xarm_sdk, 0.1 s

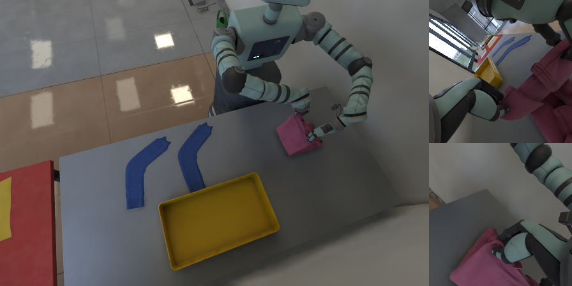R 444 59 169, 0 -8 -100, 3 100 -8, 1, tips 15 35 103, 19 48 105, 5 49 106. L 583 58 168, 7 -8 -99, -7 99 -8, 1, tips 13 -34 103, 18 -48 106, 2 -47 105. Base. Camera 790 -523 998, -36 16 -92, 31 95 4
right.set_servo_cartesian([443.5, 58.9, 169.1, -175.6, 0.0, 178.1])
right.set_gripper_position(8)
right.move_thumb(14.5, 34.9, 102.9)
right.move_index(19.2, 47.8, 105.1)
right.move_middle(4.8, 48.7, 105.5)
left.set_servo_cartesian([582.9, 58.2, 168.5, -175.4, 3.6, -175.8])
left.set_gripper_position(9)
left.move_thumb(13.1, -34.0, 103.3)
left.move_index(17.7, -48.1, 105.5)
left.move_middle(1.9, -46.9, 105.1)
base.move(0.0, 0.0, 0.0)

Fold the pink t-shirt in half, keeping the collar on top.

right.set_servo_cartesian([443.4, 55.4, 169.2, -175.8, 0.0, 178.1])
right.set_gripper_position(0)
right.move_thumb(16.5, 60.2, 89.4)
right.move_index(15.9, 27.9, 95.1)
right.move_middle(4.4, 37.4, 100.0)
left.set_servo_cartesian([583.0, 54.3, 168.7, -175.5, 3.7, -175.8])
left.set_gripper_position(0)
left.move_thumb(16.9, -61.4, 88.5)
left.move_index(16.3, -27.1, 95.2)
left.move_middle(3.9, -36.2, 99.6)
base.move(0.0, 26.6, 0.0)
